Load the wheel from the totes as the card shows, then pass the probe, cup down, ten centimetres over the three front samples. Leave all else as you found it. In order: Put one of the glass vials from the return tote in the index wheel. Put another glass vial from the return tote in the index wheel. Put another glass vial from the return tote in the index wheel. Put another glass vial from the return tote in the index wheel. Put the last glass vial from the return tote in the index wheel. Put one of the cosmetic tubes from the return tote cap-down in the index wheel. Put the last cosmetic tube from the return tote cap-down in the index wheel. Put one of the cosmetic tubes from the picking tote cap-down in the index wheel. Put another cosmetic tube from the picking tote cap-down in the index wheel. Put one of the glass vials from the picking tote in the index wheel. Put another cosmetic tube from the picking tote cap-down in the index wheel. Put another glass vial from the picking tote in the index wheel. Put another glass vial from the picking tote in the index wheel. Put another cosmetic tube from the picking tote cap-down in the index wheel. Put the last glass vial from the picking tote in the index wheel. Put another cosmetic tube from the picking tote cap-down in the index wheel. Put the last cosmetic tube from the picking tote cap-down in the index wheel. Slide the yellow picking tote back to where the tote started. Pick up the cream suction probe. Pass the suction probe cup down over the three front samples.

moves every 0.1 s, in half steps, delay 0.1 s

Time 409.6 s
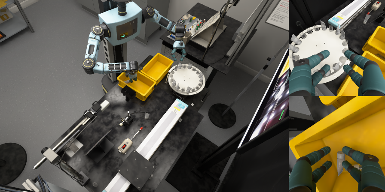C558 R488813490489595530547531418025t518479631i519520630m481520631r481480631e417759472 L579771508503571429400500496030t519523631i519477631m481477631r481523631e578779607

R497540501t500505500
Rt500505500m500495500r500505500
Rt500502499i500497499m500496499r500504499
Rt500504498i500493497m500493497r500509497
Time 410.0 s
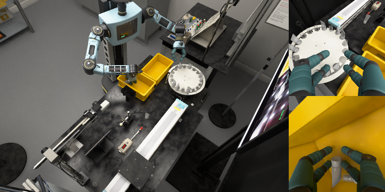C558 R488819490489595529547531418017t518483631i519517631m481517631r481481632e417761473 L579771508503571429400500496030t519523631i519477631m481477631r481523631e578779607

Rt500505498i500492497m500491497r500511496
hold
hold
hold
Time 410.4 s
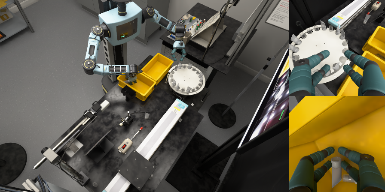C558 R488820490489595529547531417005t518488629i519509628m481516630r481482631e417761473 L579771508503571429400500496030t519523631i519477631m481477631r481523631e578779607

hold
R499474502 L490496497496504496500
R499446502 L477492493493506492500
R499414502m500492497 L462486487488512485500
R500398500501502498500 L449482481484514478500
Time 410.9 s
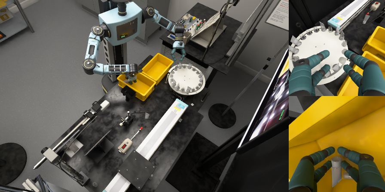C558 R488816490489595529547531417004t518488629i519509628m481516631r481483631e417760473 L577770507503569428400502498030t519523631i519477631m481477631r481523631e578779607

R508392497504508500500 L438480476480518472500
R519398494509516500500 L431478472478520469500t500501500i500499500m500498500r500502500
R539414484517534497500 L434480476479518471500
R559430476524552496500 L444482478481516475500
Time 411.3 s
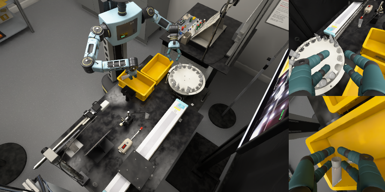C558 R490796489492594532542532415004t518488629i519509628m481516630r481483631e419754471 L566767502506559420402520508031t519524631i519476631m481476631r481523631e577781604

R579444468533570496500e535492497 L456486485485512481500i500499500
R589452466538576497500e537494498 L468488488489508486500
R578464470535566497500 L473490491491506487500
R561472477528552498500 L470490489489508486500
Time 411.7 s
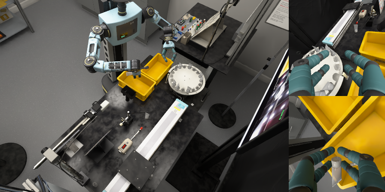C558 R501787484507588548513546412004t518488629i519509628m481516630r481483631e423752471 L559764499507552415406531512033t519524631i519476631m481475631r481525631e576782603

R551476479527544500500 L458488486488510480500
R553476480529544501500 L449484481485510477500
R562472475537548503500 L447484480484510474500
R569470474542552505500 L453486483485510477500
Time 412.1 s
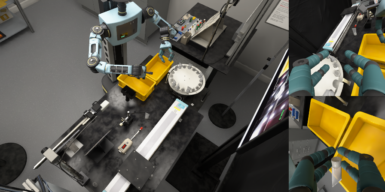C558 R512782480523578558488562422004t518488629i519509628m481516630r481483631e428753471 L553762496508545411410542514033t519524631i519475631m481475631r481525631e575783600

R563474478538546505500 L463488488489508481500
R552480481531536505500 L471490492491506487500
R552478481535534506500 L471490490491504487500
R563472478545540509500 L466490487488504483500
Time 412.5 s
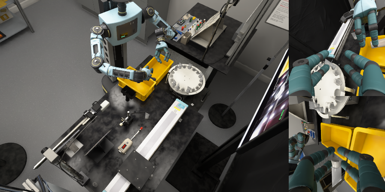C558 R524777476537565566467576444004t518488629i519509628m481516630r481483631e435754472 L546760493509538408417554514033t519524631i519475631m481475631r481525631e574784597

R582464470559548512500 L454484481486506475500e491500473
R591462465569552514500 L444482478484508470500e490498466
R582466470563544514500 L438480476483508467500
R562474480551534510500 L440482477482506469500
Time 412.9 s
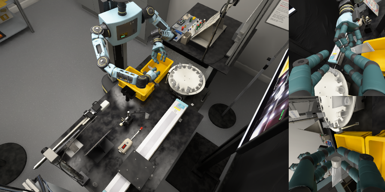C558 R537771471551545573451585482004t518488629i519509628m481516630r481483631e446754475 L539757490510529405426566512033t519524631i519475631m481475631r481525631e572784592

R536484491529520505500 L449486477483506471500
L462492477486504475500
R504498502 L480500477489504481500
R499500502500502500500 L496508476493502487500
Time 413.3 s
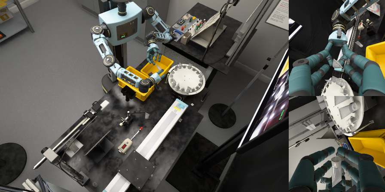C558 R545767468560531573446584509004t518488629i519509628m481516630r481483631e455754478 L530755485512518402439579507033t519524631i519475631m481475631r481525631e569785586

L508512479496502494500
L513512482
R498498504 L510508489
L506504496
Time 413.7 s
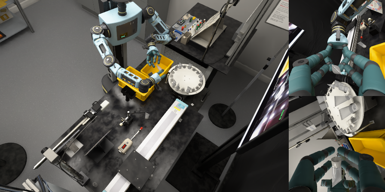C558 R546768467561531573446584509004t518488629i519509628m481516630r481483631e455754478 L530756481511514402444583506033t519524631i519475631m481475631r481525631e568785585

hold
hold
hold
hold
hold
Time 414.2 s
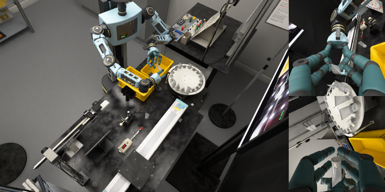C558 R546767467561531573446584509004t518488629i519509628m481516630r481483631e455754478 L531757480511514402444583506033t519524631i519475631m481475631r481525631e568785586

hold
hold
R497498505
hold
R498498504
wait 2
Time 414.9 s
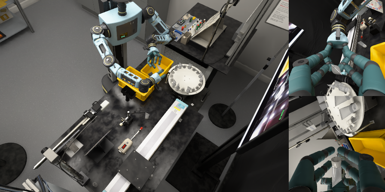C558 R546767468561531573446584509004t518488629i519509628m481516630r481483631e454754478 L531757480511514402444583506033t519524631i519475631m481475631r481525631e568785586

hold
L503500499491496504500
L506502496481492511500
L511506492477488515500e476534512
L514508489479488514500
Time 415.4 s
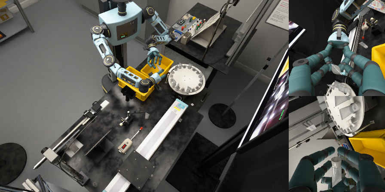C558 R546767468561531573446584509004t518488629i519509628m481516630r481483631e455754478 L532757480513510401442581501033t519524631i519475631m481475631r481525631e567787586

L519512485487492509500
L522516482491496504500
L518512487
hold
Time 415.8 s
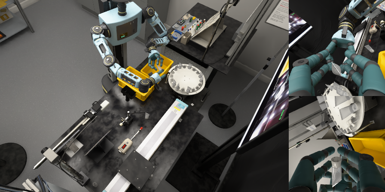C558 R546767468561531573446584509004t518488629i519509628m481516630r481483631e455754478 L535759477518502402437577490033t519524631i519475631m481475631r481525631e564791588

hold
Lt500495500i500505500m500505500r500494500
hold
Lt500495500i500505500m500506500r500494500
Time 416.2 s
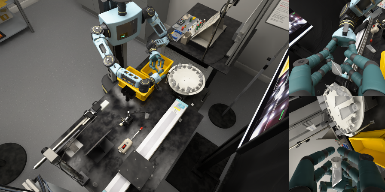C558 R546767468561531573446584509004t518488629i519509628m481516630r481483631e455754478 L537760476518501402437577489029t519522631i519477631m481477631r481523631e564792588

Lt500495500i500505500m500506500r500494500
Lt500499500i500502500m500502500r500498500
Lt500496499i500506498m500507498r500493498
Lt500495498i500509497m500510496r500490496
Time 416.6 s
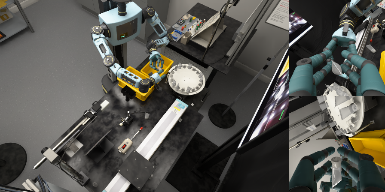C558 R546767468561531573446584509004t518488629i519509628m481516630r481483631e455754478 L537760476518501402437577489020t519518631i519482631m481481632r481518632e564792588

Lr500490496
Lt500496499i500507498m500511497r500489497
Lm500511497r500489497
hold
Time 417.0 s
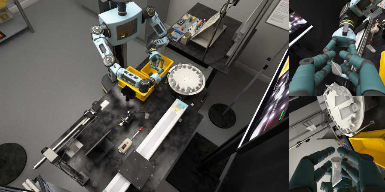C558 R546767468561531573446584509004t518488629i519509628m481516630r481483631e455754478 L537760476518501402437577489006t519512629i519490628m481482631r481517631e564792588

Lt500504502i500493503m500503500r500499500
Li500493503
Lm500504500
Lm500505499r500497499
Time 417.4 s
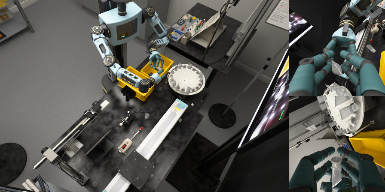C558 R546767468561531573446584509004t518488629i519509628m481516630r481483631e455754478 L537760476518501402437577489013t519515631i519486630m481481632r481518632e564792588

Rr500509497 Lm500506499
Rt500497501i500503501m500496499r500505498
Rt500491501i500510502m500503500r500498499 Lm500506498r500496498
Rt500488502i500515503m500508501r500494500 Lm500506498r500495498
Rm500508500r500493500 Lm500507498r500494498
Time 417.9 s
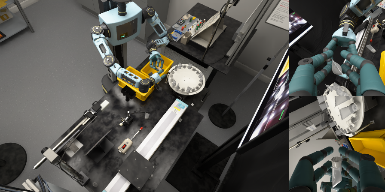C558 R546767468561531573446584509014t518483630i519514629m481518631r481482631e455754478 L537760476518501402437577489015t519516631i519485631m481482632r481518632e564792588

Lm500507498
Rm500503500 Lr500493498
Rr500499500 Lm500507497
R495498502 L498498504r500492498
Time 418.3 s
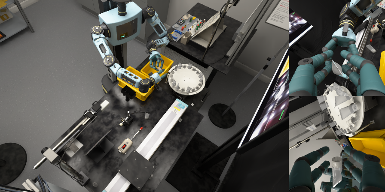C558 R546767468561531573446584509031t518476631i519523631m481524631r481476631e455754478 L537760476518501402437577489015t519516631i519485631m481483632r481518631e564792588

R480492490497498501500 L491492513504500502500m500508497
R463490479492496503500 L490490524507502508500r500491498
R448496483480492508500 L508496533515506519500
R439510501465486516500 L535508538525508530500m500509497r500490497
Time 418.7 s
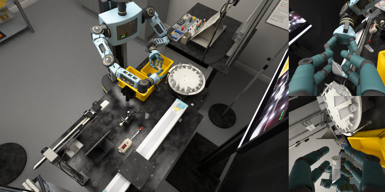C558 R541767464559535573445583505031t518476631i519524631m481525631r481476631e452752477 L536759479517506402433574493015t519516631i519485631m481483631r481518632e565791589

R432532537442476527500e428480470 L559518539531510540500e551462546
R425552570422468535500t500496500i500504500m500503500r500496500e419472470 L570524535537510543500r500490497
R420566592410460542500e421460478 L563522530532508539500r500489497
R416574601404458544500m500503500 L555518525529506532500m500510497r500489496
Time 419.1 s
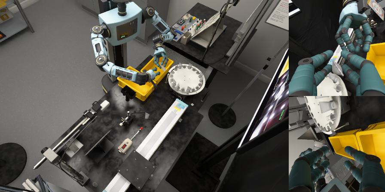C558 R530774471542566562435570470035t518474631i519525631m481526631r481474631e442750473 L545763484508526404419558509015t519516631i519485631m481483631r481518632e571786596

R417576602404458544500i500502500 L555518525530504533500r500489496
R420572596407460543500 L561522526534502535500r500488496
R435560581422466535500 L557522524532502534500m500511497
R451544562442474527500 L552520522530500529500m500511496r500488496
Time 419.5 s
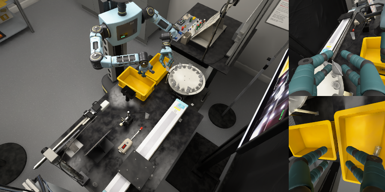C558 R516787487510597520435522427040t518472631i519528631m481528631r481472631e434743471 L555767489499544410409537519015t519516631i519485631m481482632r481517632e577781601

R470526537465484516500 L552520522532498530500m500512496
L560524523537496532500
L555522523537496530500m500513496
L546524521530498524500r500487495
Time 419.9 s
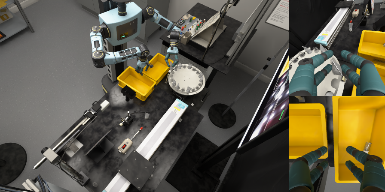C558 R510792493500600500441500419040t518472631i519528631m481528631r481472631e437740472 L565772493490560420404515524015t519516631i519485631m481482632r481517632e579777603

L534536517524498519500m500513495
L527552513520498514500
L518562509513498509500m500514495
L509562504r500486495
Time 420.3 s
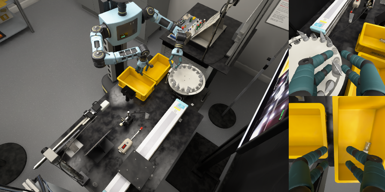C558 R510792493500600500442500419040t518472631i519528631m481528631r481472631e437740472 L571779496483569430403500524015t519516631i519485631m481482632r481517631e580775603

L501542503
Lm500515494
L497504501
L497500501r500486494
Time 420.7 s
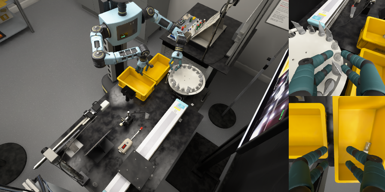C558 R511792493500600500442500419040t518472631i519528631m481528631r481472631e437740472 L572786496482570431403499523015t519516631i519485631m481483632r481517631e579777604

Lm500516494r500485494
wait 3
Lm500517493
Lr500484494
hold
hold
R497514501t500502500i500497500m500497500r500503500 L498504499501500498500m500518493
R497530501t500506499i500491499m500492499r500508499 L498512499504500497500r500483493
R497544501t500502500i500497500m500498500r500502500 L498522499
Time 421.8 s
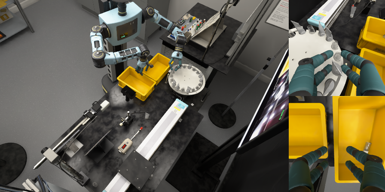C558 R511793493500600500442500419039t518472631i519528631m481528631r481472631e437740472 L572786496483570431403499523015t519516631i519485631m481483631r481517631e579778604

R497546501t500505499i500492499m500493499r500507499 L497528501
R499546502t500499500i500502500m500502500r500499500 L497532501m500519492e496504509
R499540502 L499530502
R499526502m500503501r500497501 L499520502r500482493
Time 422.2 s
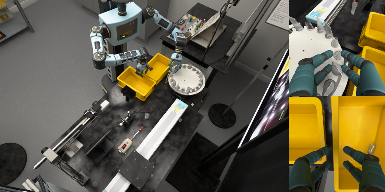C558 R510801493500600500442500419028t518477630i519521631m481522630r481478630e437743472 L572791495483571432403499523015t519516631i519485631m481483631r481517631e578779605

R497512501t500504501i500496501m500496501r500503501 Lt500506500i500494500m500513493r500488494
Ri500496500m500496500 Lt500508500i500492500m500511494r500491494
Ri500495500m500495500r500505500 Lm500510494r500492495
Rt500506500i500494500m500495500r500505500 Lt500503500m500509495r500493496
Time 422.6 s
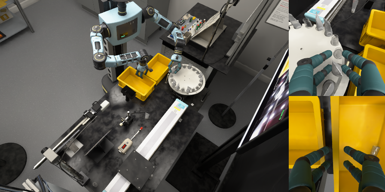C558 R510804493500600500442500419027t518478631i519521631m481522631r481478631e437745472 L572793496483571432403500523023t519520631i519481631m481483630r481517631e578779606

Rt500506500m500495500r500505500 Lm500507496r500493497
Rt500506500i500495500m500495500r500505500 Lm500506497r500494497
Rt500506500i500495500m500495500r500505500 Lm500505498r500494498
Rt500506500i500495500m500495500r500505500 Lm500504499r500495498
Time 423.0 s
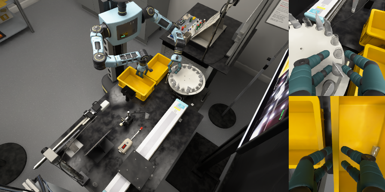C558 R510804493500600500442500419015t518485632i519516631m481517631r481483631e437745472 L572794496483571432403500523030t519523631i519477631m481483629r481518629e578779606

Rt500506500i500495500m500495500r500505500 Lm500503499r500496499
Rt500501500i500495500m500495500r500505500 Lm500502500r500497499
Rt500500499i500499500m500495500r500505500 Lm500501500r500498500
Rt500503498i500498499m500498499r500501499 Lm500500501r500499500
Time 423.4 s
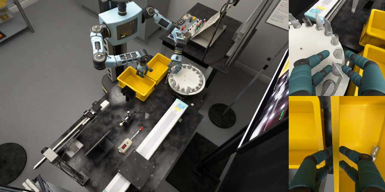C558 R511804493500600500442500419007t518489632i519512632m481512631r481488631e437745472 L572794496483571432403500523030t519523631i519477631m481482629r481518629e578779606

Rt500508497i500493497m500494497r500506497 Lm500500501r500500501
Rt500510496i500489495m500490495r500510495 Lm500499501r500501501
Rt500509497 Lm500498501r500501501
Ri500489496 Lm500497501r500501501
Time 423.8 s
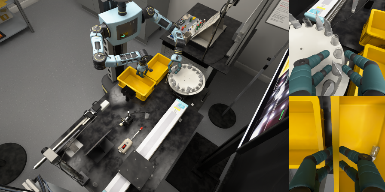C558 R510804493500600500442500419004t518491631i519511631m481511631r481490631e437745472 L572794496483571432403500523030t519523631i519477631m481481630r481520630e578779606

R500498500r500508497 Lm500496501r500502501
R508500493 Lm500496501r500503500
R520500483 Lm500495501
R528500476 Lr500502500
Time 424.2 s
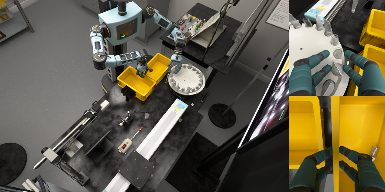C558 R511804492500600500442500419003t518491631i519511631m481510631r481490630e437744472 L572793496483571432403500523030t519523631i519477631m481480631r481521631e578779606

R530498472 Lm500496501
R530498472 Lm500496501
R530498472 L497496501
R529500474 L497478501m500496501
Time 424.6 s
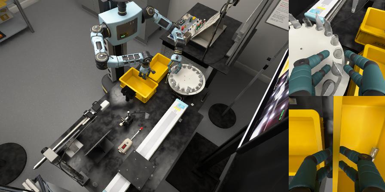C558 R516804488499600500441500419003t518492631i519511631m481510630r481490631e441745473 L572793496483571432403500523030t519523631i519477631m481478631r481523631e578779606

R526500475 L500456500
R517500484 L502430501501500498500m500501500
Rt500505498i500492497m500494498r500507497 L507418504506500496500
Rt500502499i500497499m500498499r500502499 L521422508516500495500
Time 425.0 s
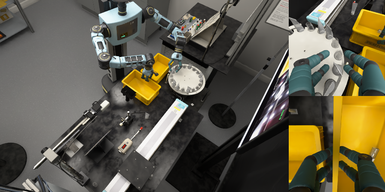C558 R521804483499600500441500419003t518492631i519511631m481510630r481490631e445745474 L573787496484571432403500523030t519523631i519477631m481475632r481523631e579777604

R497498501t500499500i500501500m500501500r500499500 L540438514530502493500t500506500i500494500m500495499r500506500
Rt500497500i500503500m500503500r500497500 L572460521549502487500t500518500i500482500m500483499r500518500
Rt500495500i500505500m500505500r500495500 L597478529567502482500t500523500i500477500m500477500r500523500
Rt500483499i500515499m500515500r500485499 L614490532578502479500m500482500
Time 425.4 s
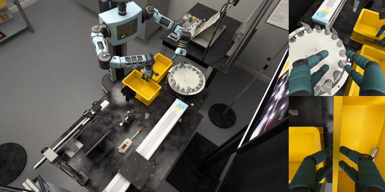C558 R521804483500600500441500419007t518490631i519513632m481512631r481487631e445745474 L579777498486582444403500524042t519529631i519472631m481471631r481528631e582768596

R497498501500502500500t500483499i500512499m500512500r500485499 L614494535580504480500
Rt500490500i500508500r500491500 L596496532570502481500
L571496527553502484500
Rr500501500 L540496518530500488500
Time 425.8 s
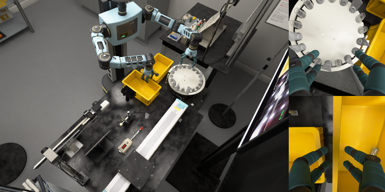C558 R521804483500600500441500419035t518474631i519525631m481524631r481474631e445745474 L599776504495599486404499527077t519547631i519454631m481454631r481546631e579751579

Rt500501500r500501500
hold
hold
L497500501501500498500
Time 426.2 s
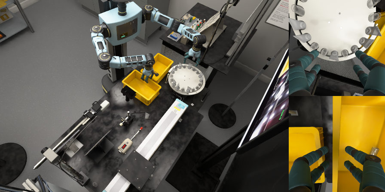C558 R521804483500600500441500419035t518475631i519525631m481525631r481475631e445745474 L605775506499600499404499527078t519547631i519453631m481454631r481547631e577746574

hold
hold
R497474501
R496448500e502472501
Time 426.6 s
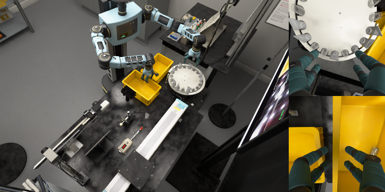C558 R521804483500600500441500419035t518475631i519525631m481525631r481475631e445745474 L605776506500600500404500527078t519547631i519453631m481454631r481547631e576746573

R487420495497500496500
R471408486492500489500
R444406469484500478500
R416412453478502469500
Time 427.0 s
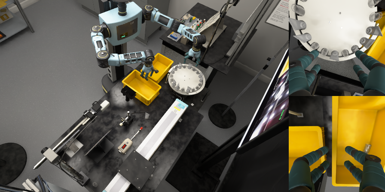C558 R520793482502600498441500419035t518475631i519525631m481525631r481475631e442740473 L605776506500600500404500527078t519547631i519453631m481454631r481547631e576746573

R391416441472502461500
R379416433468504457500
R379418433468504457500e316500533
R385422435469504460500
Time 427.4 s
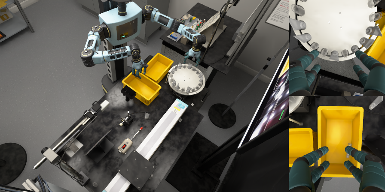C558 R504777472524596483440500420035t518475631i519525631m481525631r481475631e416737472 L605776506500600500404500527078t519547631i519453631m481454631r481547631e576746573

R405436448473502469500
R429452462479502476500
R459472479
R482486491
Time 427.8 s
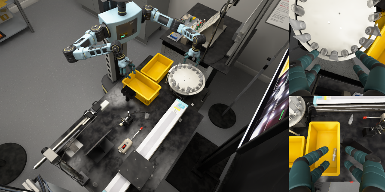C558 R486765462544583466439500421035t518475631i519525631m481525631r481475631e387739482 L604775506500600500404500527078t519547631i519453631m481454631r481547631e576746573

R496496498498500499500
hold
hold
B500499500
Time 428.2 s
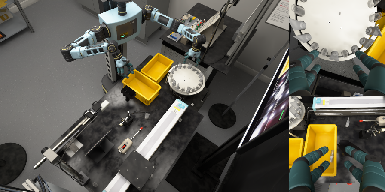C558 R485764461545582465439500421035t518475631i519525631m481525631r481475631e386739482 L605776506500600500404500527078t519547631i519453631m481454631r481547631e576746573

B502494497
B506483491
B510470485
B514458480
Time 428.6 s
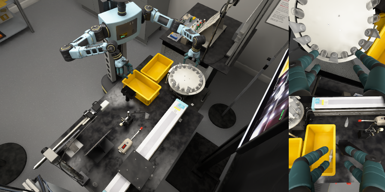C558 R481763458544582463437499422035t518475631i519525631m481525631r481475631e380739479 L602776501499600499404499528078t519547631i519453631m481454631r481547631e572746565

B516449475
B518442471
L498498504 B519438469
B520437469
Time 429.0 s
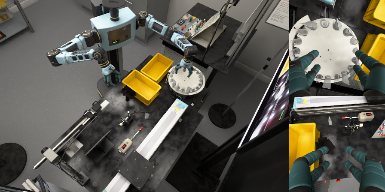C558 R460764440542582461432500426035t518475631i519525631m481525631r481475631e364739469 L583776475500600500406500534078t519547631i519453631m481454631r481547631e560746545

B519439470
B518443472
B516450475
B513460480
